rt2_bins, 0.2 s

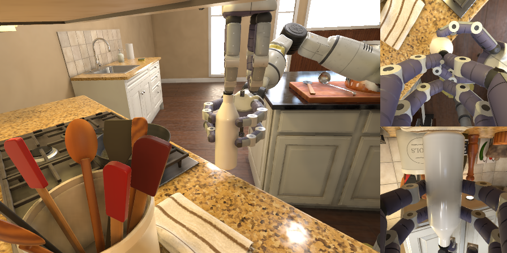R 825 236 169, 33 94 0, -94 33 1, 50, tips 30 -37 233, 29 39 233, -29 38 233, -29 -36 233. L 791 223 292, 1 0 -100, 0 -100 0, 0, tips 29 11 233, 29 -15 233, -29 -10 233, -29 8 233. Camera 847 767 427, 13 -90 -42, -99 -12 -4

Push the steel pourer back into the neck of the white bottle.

0 128 128 128 128 128 128 211 128 128 128 128 128 128 128 128 128 128 128 128 128 128 124 128 128 128 255 128 121 123 126 134 124 128 135 121 128 121 121
